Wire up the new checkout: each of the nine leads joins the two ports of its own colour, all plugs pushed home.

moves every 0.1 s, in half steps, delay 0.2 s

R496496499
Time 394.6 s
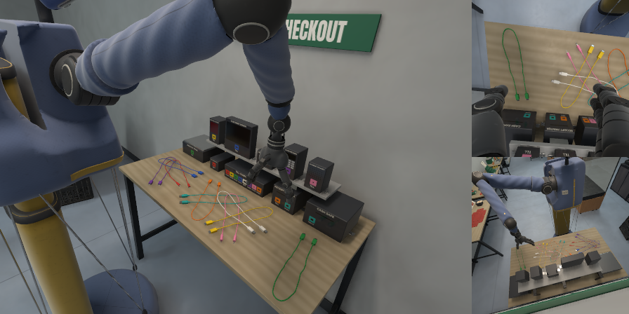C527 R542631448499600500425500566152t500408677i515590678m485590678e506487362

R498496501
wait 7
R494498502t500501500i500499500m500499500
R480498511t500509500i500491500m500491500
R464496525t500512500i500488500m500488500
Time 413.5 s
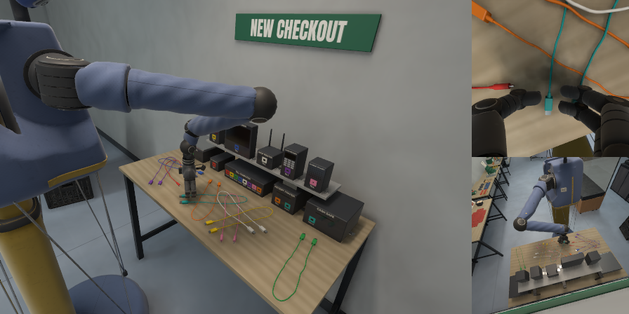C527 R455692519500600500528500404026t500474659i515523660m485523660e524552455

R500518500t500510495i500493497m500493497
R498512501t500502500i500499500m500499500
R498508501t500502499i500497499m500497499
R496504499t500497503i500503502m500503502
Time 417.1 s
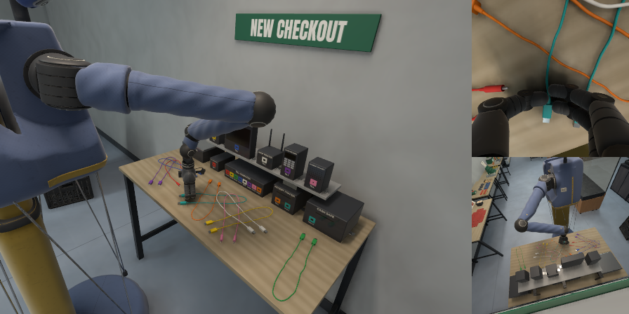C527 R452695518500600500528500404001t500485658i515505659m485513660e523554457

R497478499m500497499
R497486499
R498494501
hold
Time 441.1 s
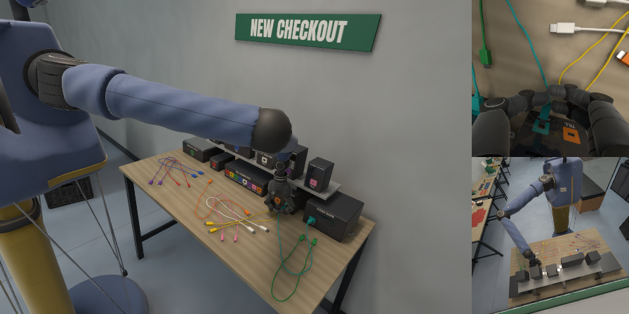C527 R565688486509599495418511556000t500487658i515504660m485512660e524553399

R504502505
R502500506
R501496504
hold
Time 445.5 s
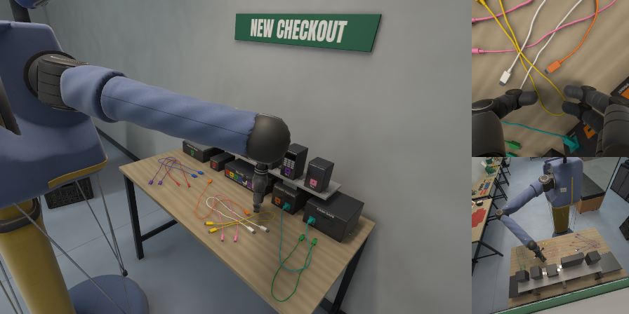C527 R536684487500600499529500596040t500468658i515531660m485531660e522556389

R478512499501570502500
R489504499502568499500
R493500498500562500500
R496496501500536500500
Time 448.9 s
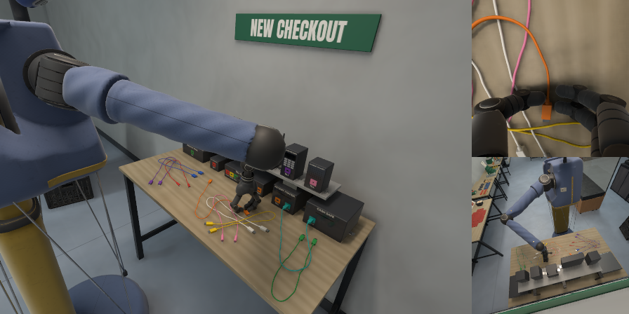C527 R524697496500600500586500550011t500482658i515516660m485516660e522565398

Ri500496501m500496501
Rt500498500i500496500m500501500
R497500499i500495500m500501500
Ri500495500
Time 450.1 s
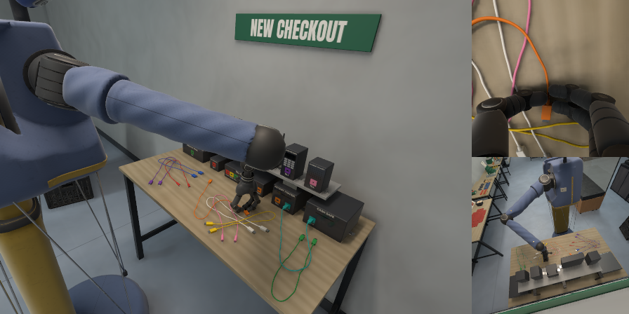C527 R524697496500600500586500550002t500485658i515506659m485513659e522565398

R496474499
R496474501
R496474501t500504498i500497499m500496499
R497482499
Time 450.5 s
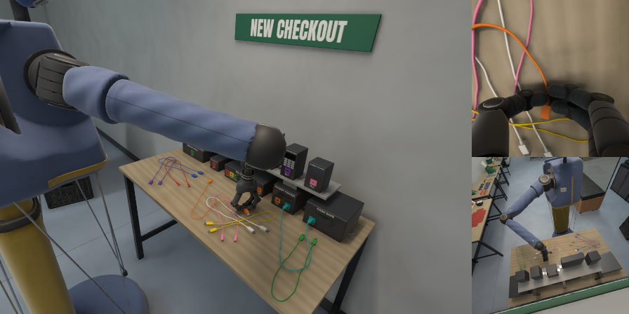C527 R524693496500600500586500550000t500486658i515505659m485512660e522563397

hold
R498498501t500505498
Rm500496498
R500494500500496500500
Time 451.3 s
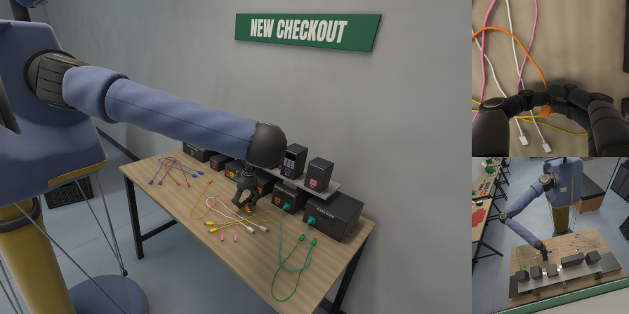C527 R526688495500600500579500561000t500486658i515504659m485512660e523560395

R539474483499416498500e500478487
R540480482499416498500
R544486481499416498500
R545490483500416500500
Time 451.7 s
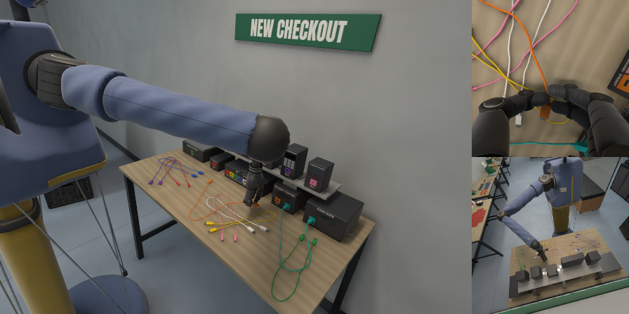C527 R534682492500600501532500595000t500486658i515504659m485512660e522555392

R542498488498418501500
R545506496499418498500e505492515
R539518508499422498500
R529526518499430498500
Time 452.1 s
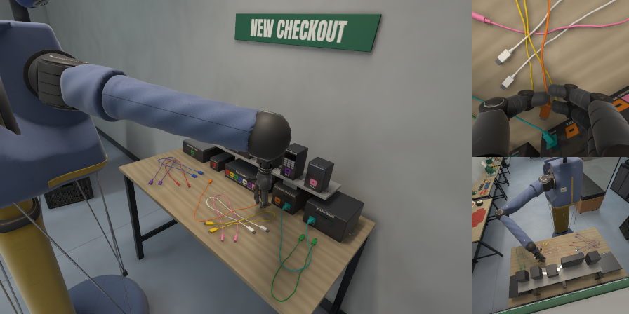C527 R545681489499600500470500596000t500486658i515504659m485512660e523553392

R518528521498446494500
R510520516494462487500
R505510509492470484500
R503502508495472485500i500497499
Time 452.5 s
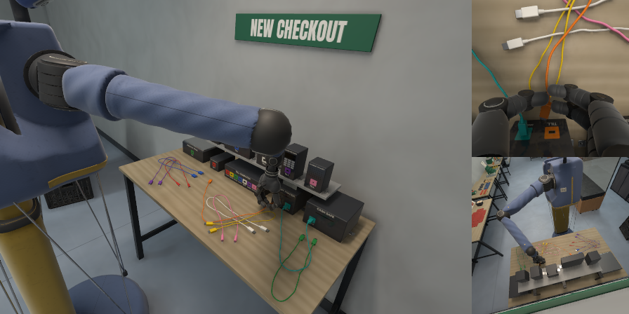C527 R551687492502600499431502572000t500486658i515504659m485512660e524554399

R504500507496482489500t500503499i500498499m500497499
R505498509t500502499
R503496508499498498500i500499499
hold
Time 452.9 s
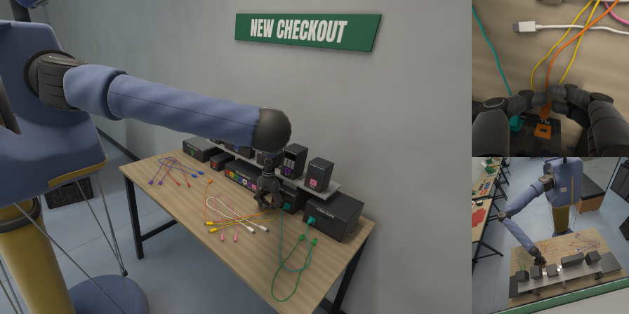C527 R553689494511599496420511559000t500486658i515504660m485512660e525554402

R498496501
hold
hold
R501492508498500501500
R508488516496498501500e506494530
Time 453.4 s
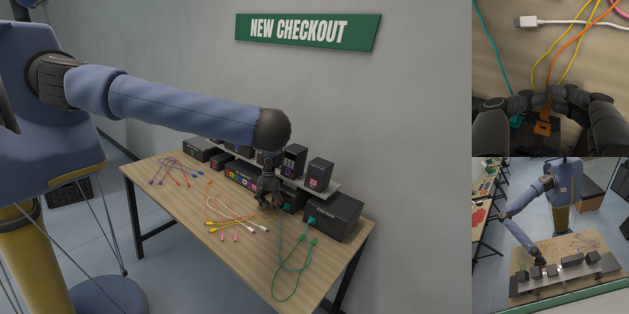C527 R553689495511599496420511559000t500486659i515505660m485512660e525554403

R511490520i500498499
R509496514497500499500
R504502507
R504504507
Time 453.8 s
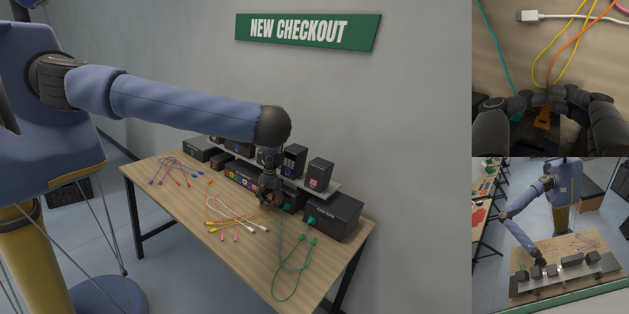C527 R555688498511599495419512558000t500486659i515505660m485512660e526553408

R504502505
R501498504
hold
Rt500503499i500497499
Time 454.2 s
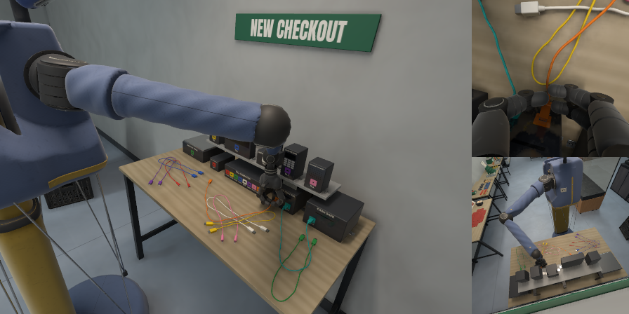C527 R557689499511599494420512558000t500486658i515505660m485512660e526554410

R501496502t500504498m500496498
hold
Rt500505498i500496498m500495498
hold
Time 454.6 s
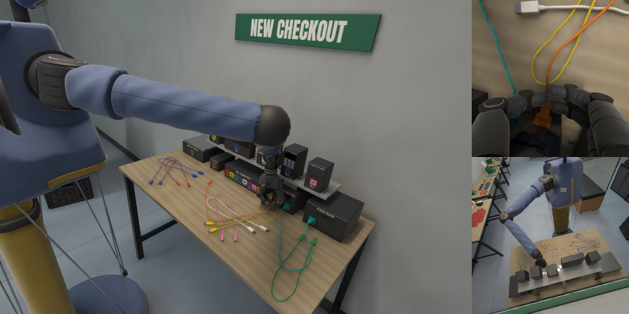C527 R557689499511599494420513558000t500486658i515504660m485512660e526554410

hold
R502494506t500508495i500493496m500491496
R504494507t500512493i500491494m500489494
R508494510i500491494
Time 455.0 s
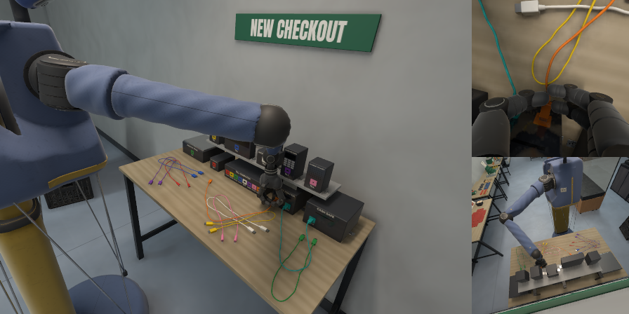C527 R557689499511599494420513558000t500487659i515504660m485512660e526554410

R508492512m500488494
R511492513
R511492515i500491494
R511494515
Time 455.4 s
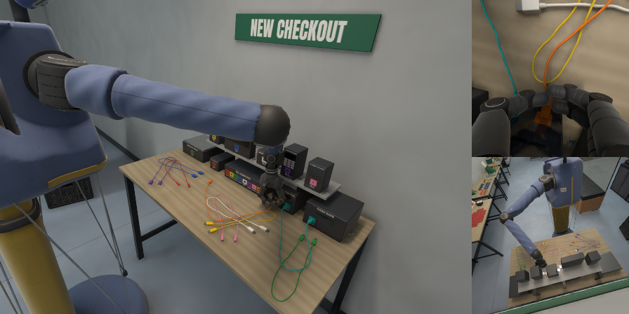C527 R558689500511599494419513558000t500488658i515503660m485513661e526554411

R510494518
R510494516
hold
hold
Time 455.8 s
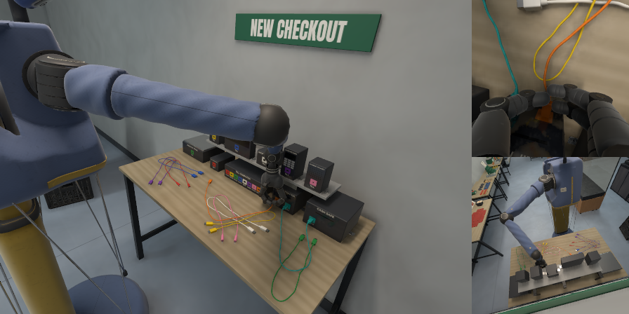C527 R559689500511599494419513558000t500488658i515503660m485513661e526554412

R503494509t500510494i500492495m500488494
R500494506t500501497i500502498m500497496
R497494505t500488500i500518500m500510498
R495494504t500481501i500521500m500516499
R495490504t500480501i500524501m500518500
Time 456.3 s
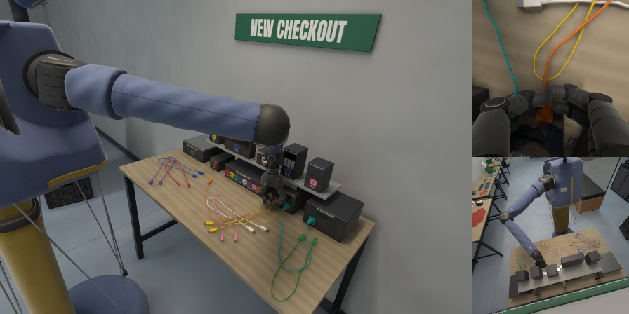C527 R559689500511599494419513558000t500487658i515504659m485513660e526554411

R492488501t500483502m500511501
R491480497t500495500
R487470492501500502500
R479460482503496508500t500503499
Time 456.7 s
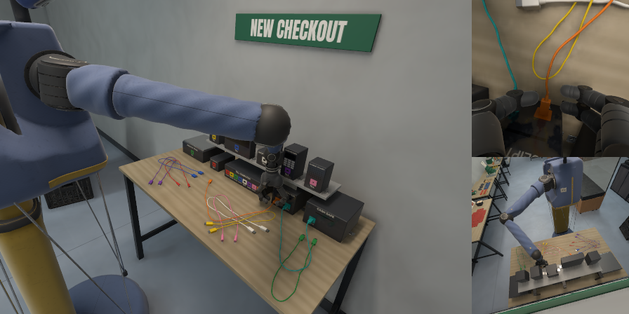C527 R558687501511599494419513558041t500465659i515529660m485530660e526554410

R470454472506492513500t500502500
R451448480507492515500
R432450499507492515500e496480468
R422466532503492509500
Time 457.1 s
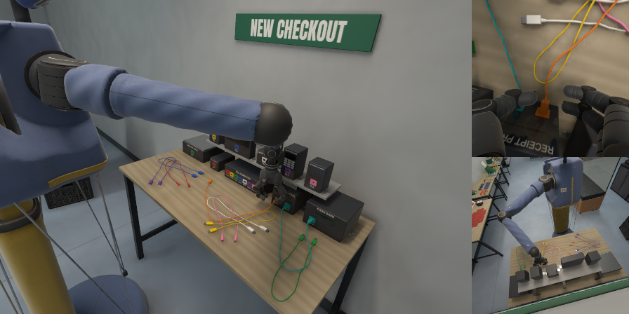C527 R553679496506600498417506555040t500467658i515531660m485530660e525550400

R418482559499492504500
R415492575499492503500
R417496579501492502500
R420496575500492500500e507508571
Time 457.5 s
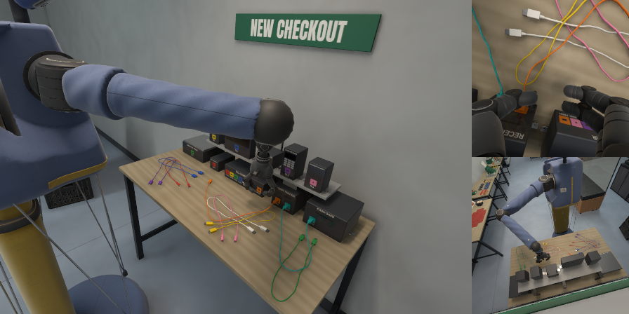C527 R536673505500600500414500550040t500468659i515531660m485530660e526549406

R419496573500490500500e506502576
R420496575500490500500
R420498575501492502500
R420496577501492502500
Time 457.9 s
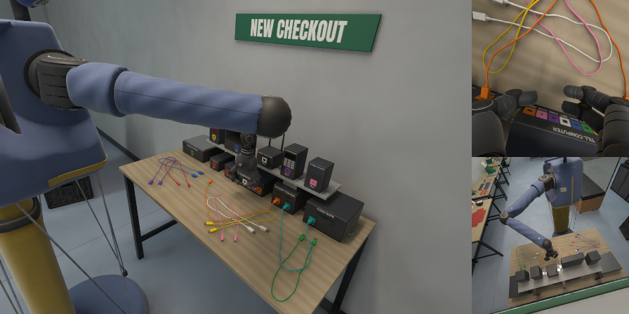C527 R519673521500600500410500544040t500468659i515531660m485530660e527550423

R420498577500492500500e497496592
R420498577500492500500e495478599
R420500575500492500500e491486594
R420510571500492500500e486512589
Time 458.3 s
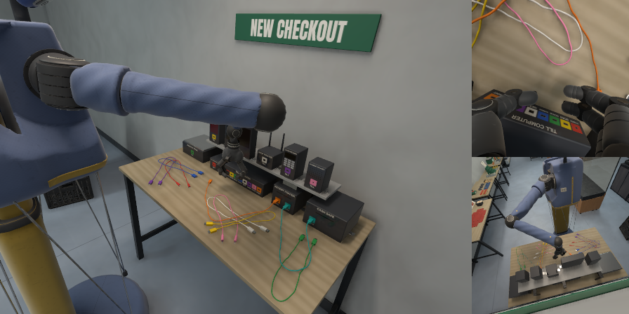C527 R502673538500600500408500539040t500468659i515531660m485530660e526549443

R424518570502490499500e482524584
R431534559502490499500e480532574
R444544546501492502500e480534561
R456546532501492502500
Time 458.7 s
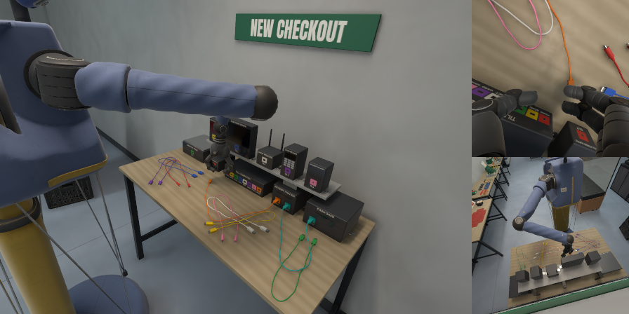C527 R486677553501600500405501532040t500468659i515531660m485530660e522553462

R469536521502492499500
R479526511502492499500
R486514509502492499500
R491506505500492500500
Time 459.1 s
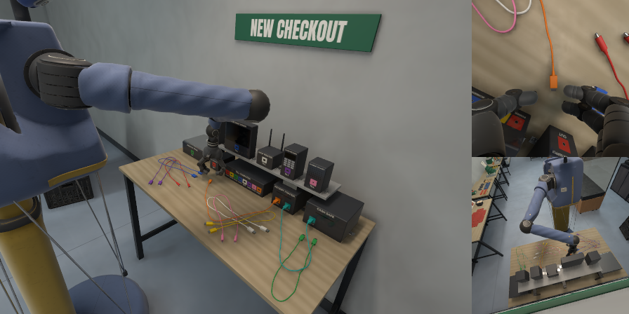C527 R477686559500600500404500527040t500468659i515531660m485530660e519558470

R494500502500492500500
hold
hold
R496504487500498500500t500504500i500496500m500496500
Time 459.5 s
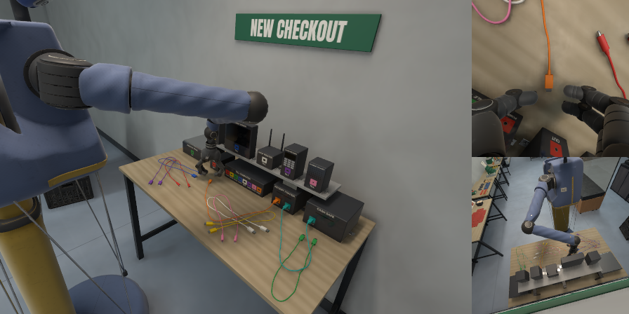C527 R476688560500600500402500521040t500468659i515531660m485530660e519559471

R493510473500496500500t500508500i500493500m500493500
R492512465500496500500t500505498i500496499m500496498
R492512465500496500500t500501500i500498500m500497500
R493512466500496500500t500501500i500496500m500495500
